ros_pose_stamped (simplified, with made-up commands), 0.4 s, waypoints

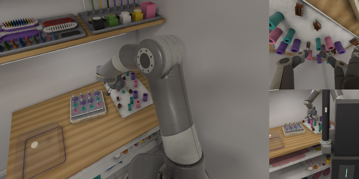R 621 263 110, 44 -23 -87, 54 84 5, 35, tips 0 -30 176, 30 124 157, 0 28 178, -30 124 157. Base. Camera 19 159 778, 66 2 -75, 3 -100 0
pose: {position: {x: 0.6207, y: 0.2630, z: 0.1103}, orientation: {x: 0.280, y: 0.924, z: -0.049, w: 0.255}}
gripper: {position: 0.0347}
thumb: {thumb_x: 0.0000, thumb_y: -0.0300, thumb_z: 0.1759}
index: {index_x: 0.0303, index_y: 0.1243, index_z: 0.1574}
middle: {middle_x: 0.0000, middle_y: 0.0280, middle_z: 0.1781}
ring: {ring_x: -0.0303, ring_y: 0.1243, ring_z: 0.1574}
base: {forward: 0.0000, left: 0.0000, turn_left: 0.000}

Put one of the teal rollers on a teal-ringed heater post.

pose: {position: {x: 0.6305, y: 0.2651, z: 0.1084}, orientation: {x: 0.279, y: 0.924, z: -0.046, w: 0.257}}
gripper: {position: 0.0351}
thumb: {thumb_x: 0.0000, thumb_y: -0.0304, thumb_z: 0.1762}
index: {index_x: 0.0303, index_y: 0.1250, index_z: 0.1570}
middle: {middle_x: 0.0000, middle_y: 0.0285, middle_z: 0.1783}
ring: {ring_x: -0.0303, ring_y: 0.1250, ring_z: 0.1570}
